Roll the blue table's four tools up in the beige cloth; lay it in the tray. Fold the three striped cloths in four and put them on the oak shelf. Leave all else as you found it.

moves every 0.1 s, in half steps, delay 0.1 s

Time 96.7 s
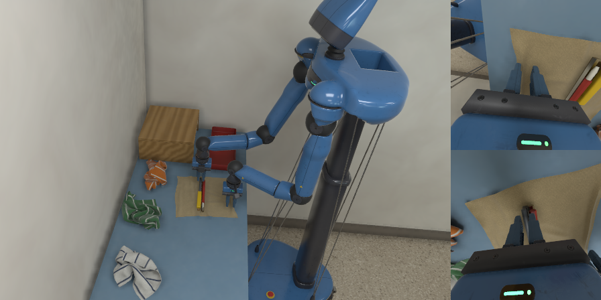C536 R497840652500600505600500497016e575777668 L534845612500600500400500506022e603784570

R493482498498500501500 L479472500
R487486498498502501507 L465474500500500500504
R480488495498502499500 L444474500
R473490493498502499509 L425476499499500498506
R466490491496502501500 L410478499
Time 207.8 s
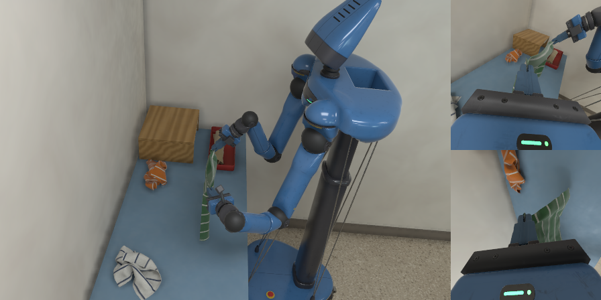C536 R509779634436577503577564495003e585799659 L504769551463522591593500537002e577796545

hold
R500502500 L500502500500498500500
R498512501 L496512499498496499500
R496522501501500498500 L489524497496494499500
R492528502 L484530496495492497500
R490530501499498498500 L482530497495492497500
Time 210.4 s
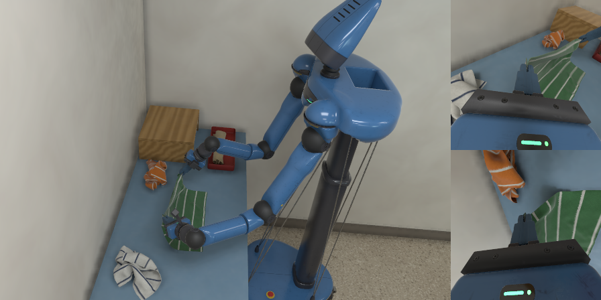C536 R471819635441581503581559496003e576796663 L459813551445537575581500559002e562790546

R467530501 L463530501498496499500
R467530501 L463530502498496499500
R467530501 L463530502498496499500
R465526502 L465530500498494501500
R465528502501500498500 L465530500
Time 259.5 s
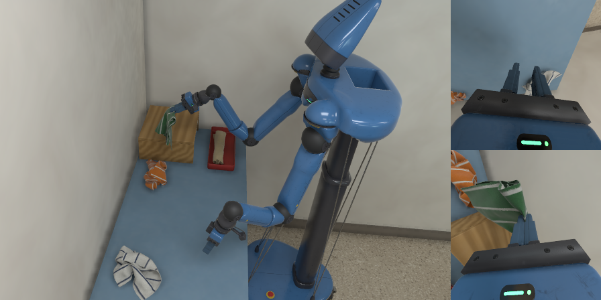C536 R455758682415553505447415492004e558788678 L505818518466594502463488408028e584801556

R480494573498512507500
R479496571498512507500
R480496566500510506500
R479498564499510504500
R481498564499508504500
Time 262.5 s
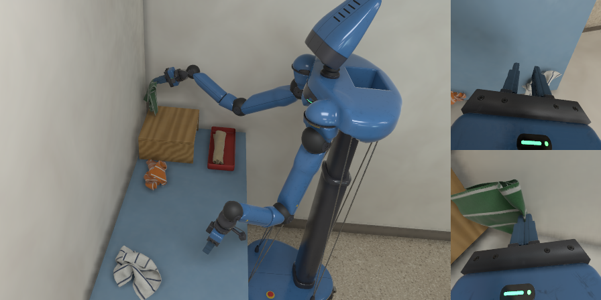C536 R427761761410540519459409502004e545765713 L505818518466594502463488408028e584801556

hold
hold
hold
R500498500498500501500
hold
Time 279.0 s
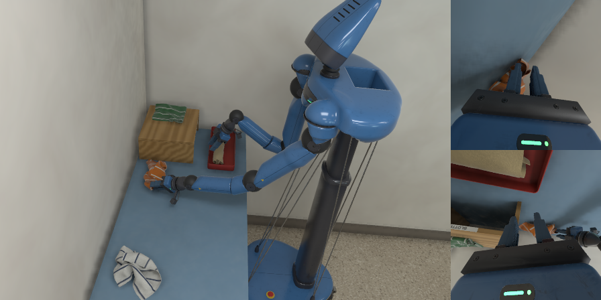C536 R508817691450587503525518405034e607804677 L437843637417544534446420472021e555787589

L504498505
L502500506
L500500506
L498500507
L497502505
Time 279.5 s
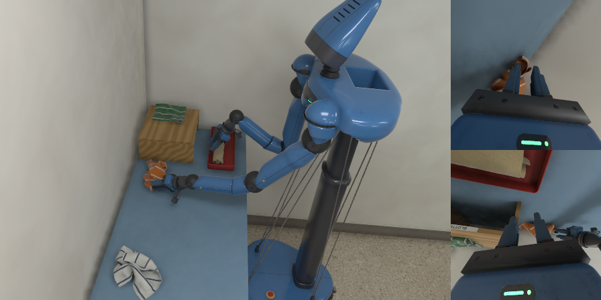C536 R508817691450587503525518405034e607804677 L438842638417544534446420472024e556787589

L492502502
L488502501
L488502501
L490502503
L490500503
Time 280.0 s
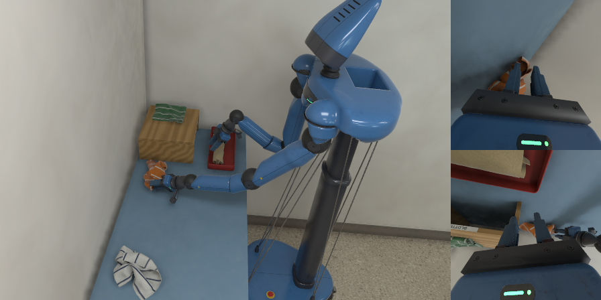C536 R508817691450587503525518405034e607804677 L436843639417544534446420472024e552784591

L492500502
L494500502
hold
hold
hold
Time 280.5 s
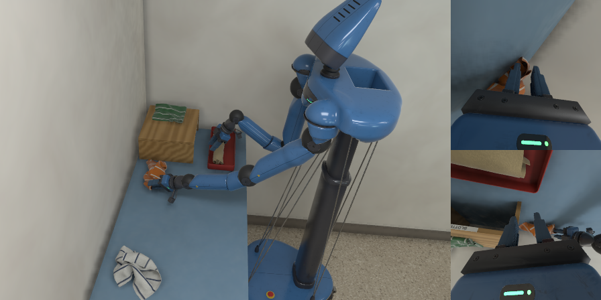C536 R508817691450587503525518405034e607804677 L434844640417544534446420472024e548781592

L498498499
L494498500500500500494
L496500499
hold
hold
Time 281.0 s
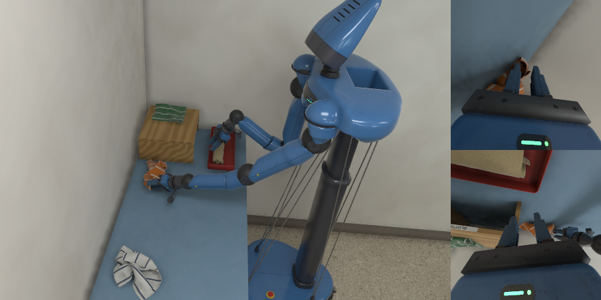C536 R508817691450587503525518405034e607804677 L433843639417544534446420472024e547780592

hold
hold
L500498500500500500494
hold
L500500500
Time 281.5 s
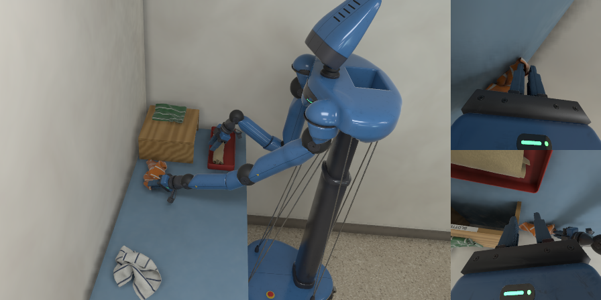C536 R508817691450587503525518405034e607804677 L433843639417544534446420472012e547780592

L500500500500500500496
hold
hold
L500500500500500500497
hold
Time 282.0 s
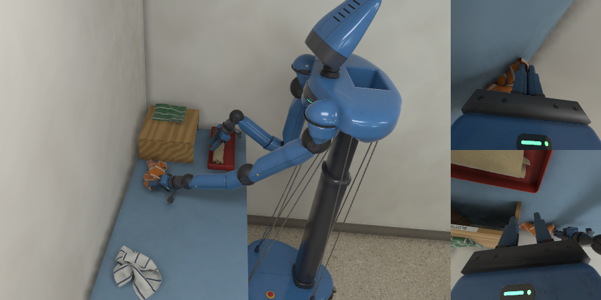C536 R508817691450587503525518405034e607804677 L433843639417544534446420472002e547780592

hold
hold
L502498499500500500497
hold
hold
hold
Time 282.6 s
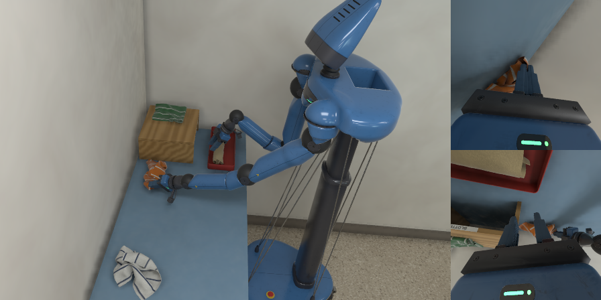C536 R508817691450587503525518405034e607804677 L433843639417544534446420472002e547780592

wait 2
L508492485491502498500
L519484465480502497500
L525480457477502499500
L523478458475502499500
L521480458474502497500
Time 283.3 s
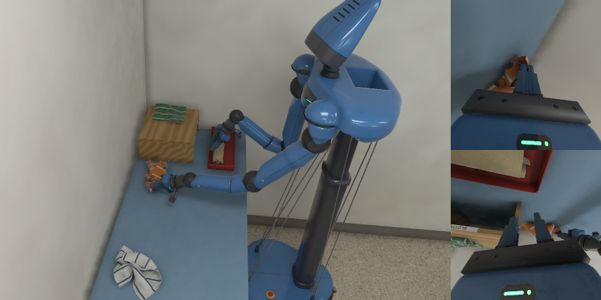C536 R508817691450587503525518405034e607804677 L436841633418549530445418483002e556788588

L521482458476502497500
L521480458476502497500
L520480463477502499500
L512488476485500500500
hold
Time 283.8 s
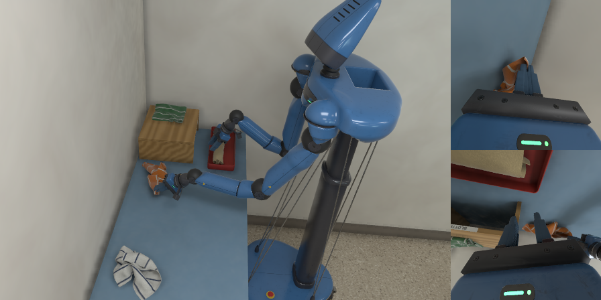C536 R508817691450587503525518405034e607804677 L442835622420557519443418503002e564794584

L500500500
hold
hold
hold
hold
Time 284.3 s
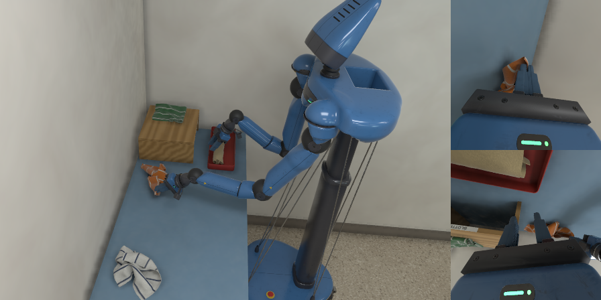C536 R508817691450587503525518405034e607804677 L443835621420557518443418504002e565794583

L513468496498498499500
L526438490495494497500
L534428488495492497500
L535432490495492497500
L532434488495492497500
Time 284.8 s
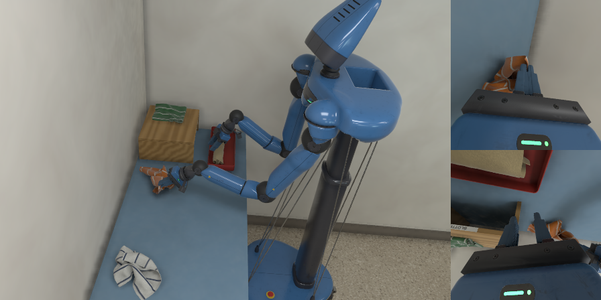C536 R508817691450587503525518405034e607804677 L450820619420559512441419504002e570796583

L531436487493492498500
L533440486495492497500
L535444485495492497500
L535446485
L534446488
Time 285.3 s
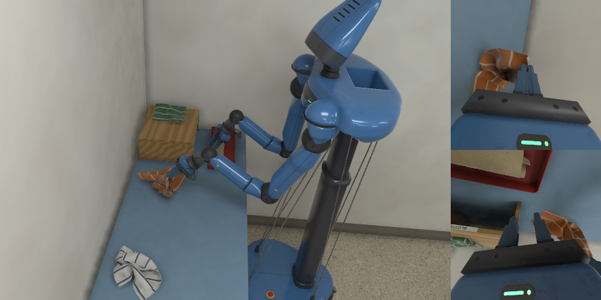C536 R508817691450587503525518405034e607804677 L458806615421561504439421504002e573797583

L534448488
L535450485499500498500
L535454485
L535456484
L537456483
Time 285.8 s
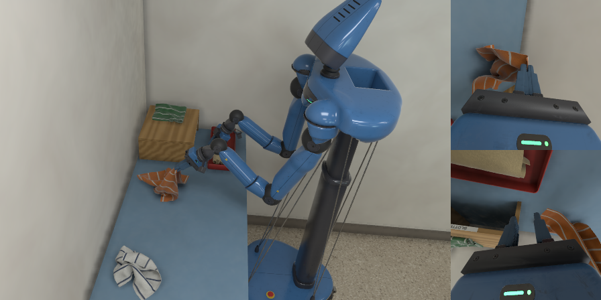C536 R508817691450587503525518405034e607804677 L469791611421562504438421504002e576799581

L537456483
L537460483
L536462481
L536464481
L534470482
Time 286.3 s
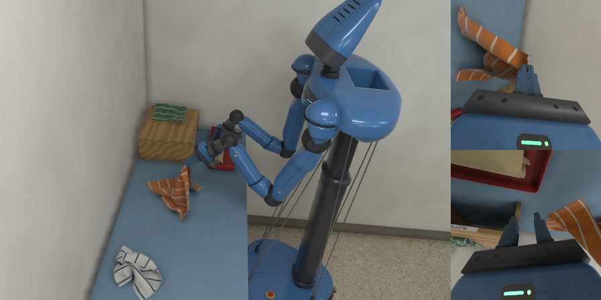C536 R508817691450587503525518405034e607804677 L478780606421562504439421504002e578799581

L521482487
hold
hold
hold
hold
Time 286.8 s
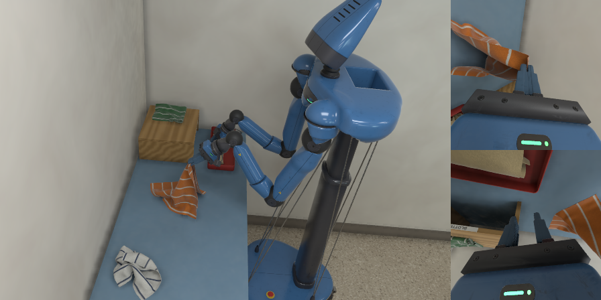C536 R508817691450587503525518405034e607804677 L482777604421562504438421504002e578800580

hold
R500496500 L502496499
R500488500e500488500 L502488499e502488499
R500474500e502472499 L500474500e502472499
R500460500e500460500 L501460502e500462500
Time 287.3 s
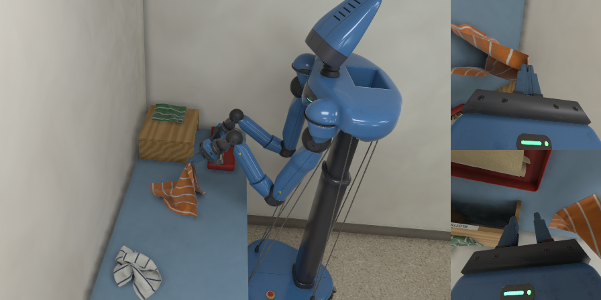C536 R508814691450587503525518405034e607801677 L482774604421562504438421504002e578797580

R502450499e496458501 L501450502e495456504
R502448499e496458501 L500448500e495456504
R500452500e496458501 L500452500e496458501
R500460500e500460500 L502460499e502460499
R500460500e500460500 L502462499e502460499
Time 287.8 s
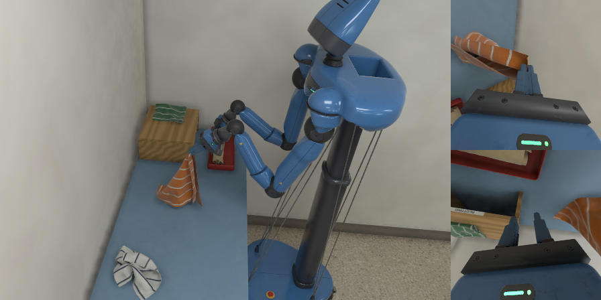C536 R508802691450587503525518405034e606792677 L482762605421562504439421504002e577787581

R500460500e500460500 L500460500e502460499
R500460500e500460500 L500460500e502460499
R502462499e502460499 L500460500e502460499
R502468499e506460498 L500468500e508462498
R500480500e506468498 L500480500e511472495
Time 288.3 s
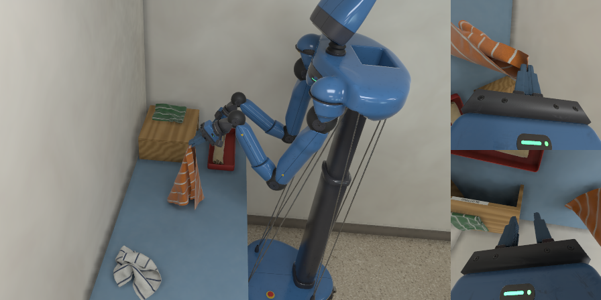C536 R508791691450587503525518405034e607780677 L482751605421562504438421504002e577775581

L502494499
hold
hold
hold
hold
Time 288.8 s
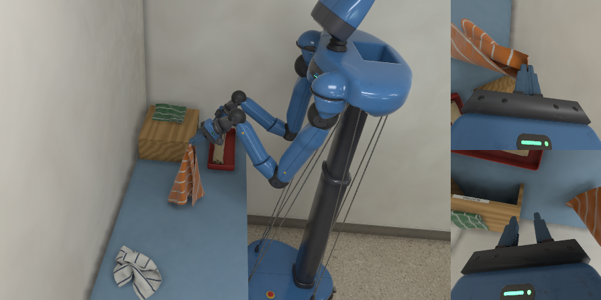C536 R508790691450587503525518405034e608776677 L482750605421562504438421504002e579772580

hold
hold
hold
hold
hold
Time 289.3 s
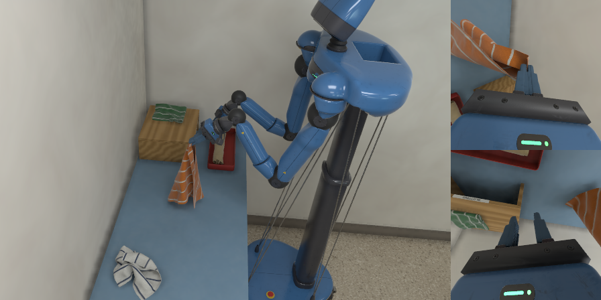C536 R508790691450587503525518405034e607776677 L482750605421562504438421504002e579772580

hold
hold
hold
hold
hold
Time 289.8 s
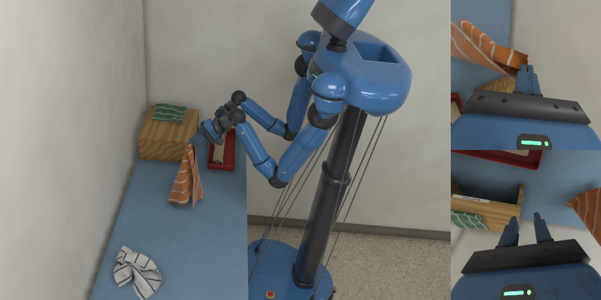C536 R508790691450587503525518405034e607776677 L482750605421562504438421504002e579772580

hold
hold
hold
hold
hold
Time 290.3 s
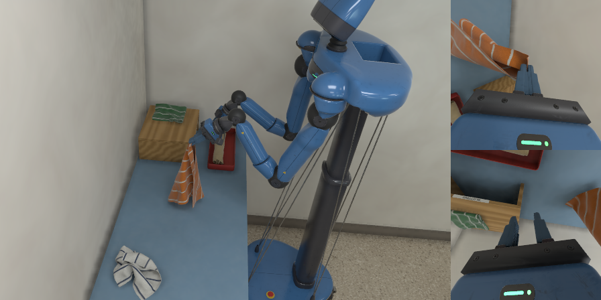C536 R508790691450587503525518405034e607776677 L482750605421562504438421504002e579772580

hold
hold
hold
hold
hold
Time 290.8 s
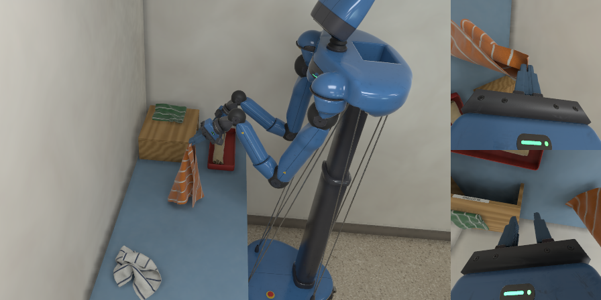C536 R508790691450587503525518405034e607776677 L482750605421562504438421504002e579772580

hold
hold
hold
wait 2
R500504500 L500502500
R500516500e500516500 L500516500e500516500
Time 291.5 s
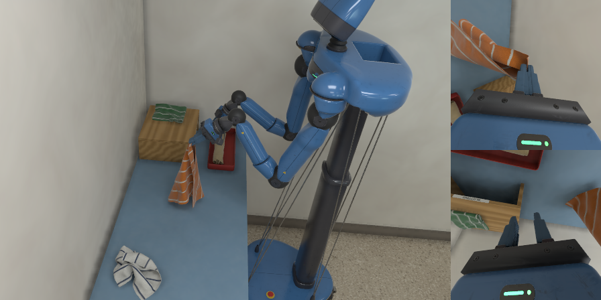C536 R508790691450587503525518405034e607776677 L482750605421562504438421504002e579772580

R500530500e498534501 L500532500e500534500
R500538500e498542501 L500538500e498542501
R500532500e498538501 L500532500e496536501
R500520500e498524501 L500520500e498522501
hold
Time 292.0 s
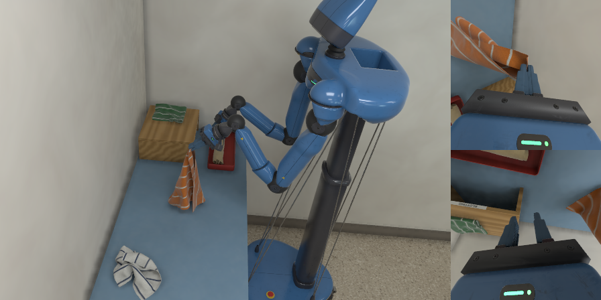C536 R508798691450587503525518405034e607785677 L482759605421562504438421504002e578781580

hold
L502498499
hold
hold
hold
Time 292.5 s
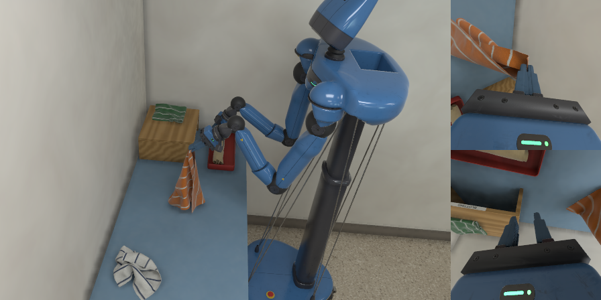C536 R508798691450587503525518405034e607785677 L482759605421562504438421504002e578781580

R505506496499500498500 L523500520
R508512491498502494500 L547500540
R510514491500502494500 L553500547
R512512490500502494500 L549502546
R511514488498502494500 L542502542
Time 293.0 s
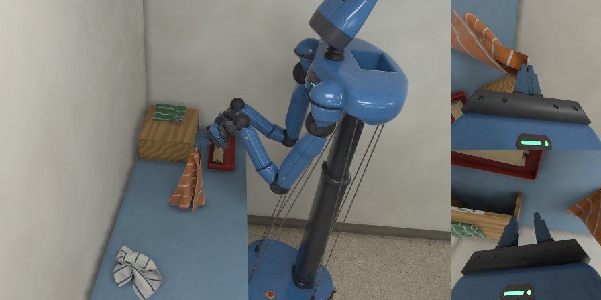C536 R510801689453588503524517404034e608785677 L490759611421562504439421504002e583782582

R507514490498502494500 L534504538
R507514490498500492500 L529504533
R509514489498500492500 L526504530
R509514489500502494500 L520504525
R510514491500502494500 L517504522
